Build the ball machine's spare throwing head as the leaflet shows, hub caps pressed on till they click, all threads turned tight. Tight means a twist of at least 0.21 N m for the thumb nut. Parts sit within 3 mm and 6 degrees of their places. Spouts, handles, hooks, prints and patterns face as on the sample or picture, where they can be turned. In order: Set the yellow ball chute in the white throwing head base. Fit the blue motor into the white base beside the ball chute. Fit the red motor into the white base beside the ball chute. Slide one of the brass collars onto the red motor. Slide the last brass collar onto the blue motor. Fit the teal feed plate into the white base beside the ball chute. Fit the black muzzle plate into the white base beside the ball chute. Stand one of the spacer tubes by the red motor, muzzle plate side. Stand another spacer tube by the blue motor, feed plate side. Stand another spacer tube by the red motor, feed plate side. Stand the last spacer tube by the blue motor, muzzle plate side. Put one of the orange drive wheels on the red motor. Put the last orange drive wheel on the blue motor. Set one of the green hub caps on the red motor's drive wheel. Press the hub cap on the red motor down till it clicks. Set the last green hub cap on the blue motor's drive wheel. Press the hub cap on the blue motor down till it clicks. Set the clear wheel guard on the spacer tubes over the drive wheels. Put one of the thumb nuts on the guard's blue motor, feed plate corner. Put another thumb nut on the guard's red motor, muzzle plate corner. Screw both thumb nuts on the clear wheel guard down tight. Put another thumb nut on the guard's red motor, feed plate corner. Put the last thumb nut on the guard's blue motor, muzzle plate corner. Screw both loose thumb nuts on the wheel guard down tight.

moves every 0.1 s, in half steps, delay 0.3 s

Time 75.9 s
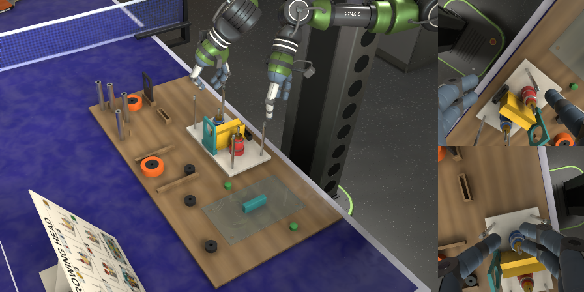C542 R495687523494598520592498540022t500479645i512519647m488519647e526638605 L538685496500600500457500410078t500549646i512455647m488454647e632625515

R499494656486522498500 L434504544500512500500t500488500i500512500m500512500
R497494655486520498500 L419506552500514500500t500487500i500512500m500512500
R498494651486520498500 L400506565500518500500t500489500i500505500m500505500
R499494638487518500500 L385508573500522500500t500494500i500505500m500506500
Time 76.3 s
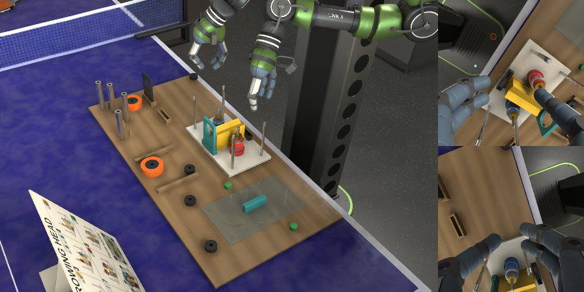C542 R495685548498599512596499529022t500479645i512519647m488519647e532635630 L528686503500600499451499413050t500535646i512469647m488468647e623630510

R501494619487516500500 L379508578502522501500t500497499m500503499
R500496592492512501500 L375508580502522501500t500493497i500507498m500508498
R501496564494510500500 L379508578502522501500t500499500i500501500m500502500
R500498537 L393506567500520500500
